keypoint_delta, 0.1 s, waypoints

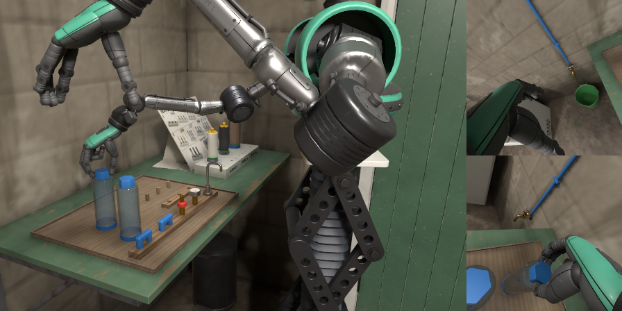R -374 359 971, -1 100 0, -94 -1 -34, 34, tips 15 21 125, 24 70 125, 7 70 126, -10 40 66, -22 39 59. L -204 80 535, 0 100 0, 100 0 -8, 96, tips 15 12 123, 21 -106 124, 4 -106 125, -13 -107 122, -28 -104 102. Base. Camera 542, 0 30 95, 100 -1 0

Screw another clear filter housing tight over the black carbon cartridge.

R500500500487499495515499506t500512497i500497500m499495498r500500498l501500498 L500500500 B500500500
